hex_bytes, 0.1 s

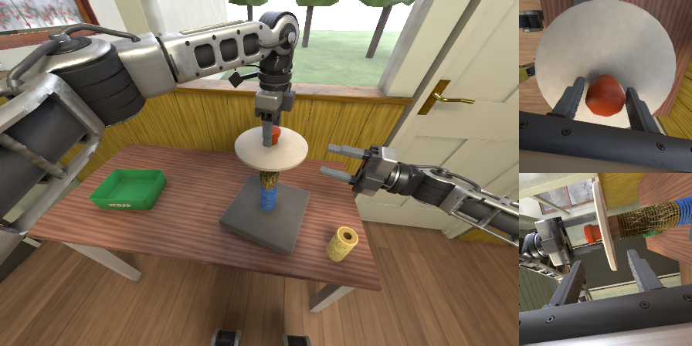R 169 274 324, -91 0 42, 0 100 0, 60. L 31 248 395, 0 100 0, 35 0 94, 56. Base. Head 3 44. Camera 601, 0 70 71, 100 0 0

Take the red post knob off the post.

800800800800800800752800800800800800AA97EA800800800800800
